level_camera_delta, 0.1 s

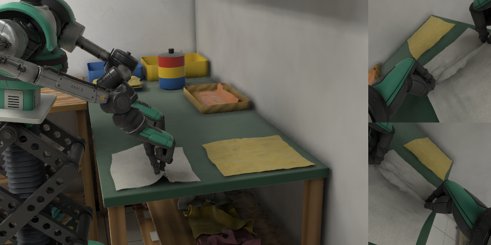R -83 499 1151, -2 100 4, 94 1 33, 0, tips 15 42 126, 18 54 127, 6 45 63, -10 43 56, -22 42 51. L -113 500 1331, 1 100 -4, -100 1 -7, 0, tips 15 -37 123, 21 -45 124, 4 -49 125, -13 -47 122, -28 -49 109. Base. Camera 533, -1 31 95, 100 4 0

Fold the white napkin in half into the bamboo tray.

R500498500500500500501t501514496i501484494m500500500r500500500l500500500 L500498501t501495499i499504499m500502499r500500500l500500500 B500500500
